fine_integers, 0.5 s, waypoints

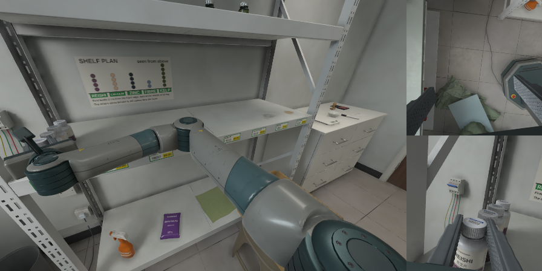R 775 78 864, 98 19 -7, 19 -98 0, 37. L 503 552 1104, 0 0 -100, 0 -100 0, 128. Base. Head -40 28. Camera 125 -57 1107, 68 -57 -46, -64 -77 0
77508,7779,86436,-21960,-2054,-20546,3731,50350,55165,110416,31398,10,-29,12800,0,0,0,-6997,4803

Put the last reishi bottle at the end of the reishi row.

77431,7627,86439,-21953,-2050,-20551,2731,50343,55178,110409,31409,11,-11,12800,-10,-10,1,-6994,4804
